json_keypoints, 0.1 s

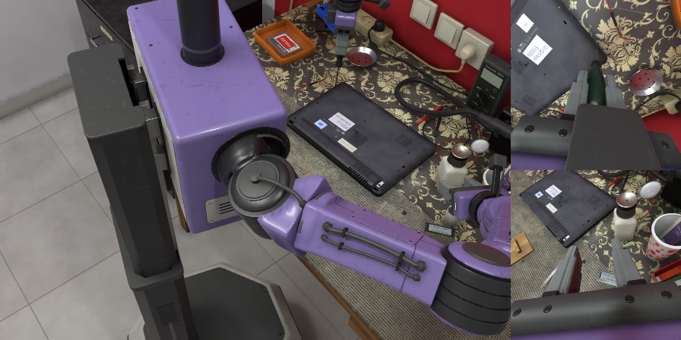R 512 -168 177, 20 79 -58, 97 -24 0, 42. L 496 337 162, -1 0 -100, 50 86 -1, 23. Base. Camera -107 -685 1096, 21 59 -78, 94 -34 -1
{"right": {"points": [488.1, -263.7, 246.5, 481.7, -161.1, 177.3, 541.5, -175.8, 177.3]}, "left": {"points": [496.9, 337.5, 282.4, 507.1, 355.8, 162.3, 485.3, 318.5, 162.5]}, "base": [0.0, 0.0, 0.000]}

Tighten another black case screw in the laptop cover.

{"right": {"points": [488.0, -263.7, 246.5, 481.6, -161.1, 177.3, 541.5, -175.9, 177.3]}, "left": {"points": [497.7, 336.5, 282.4, 494.9, 346.6, 162.4, 499.0, 327.0, 162.3]}, "base": [0.1, 0.0, 0.000]}
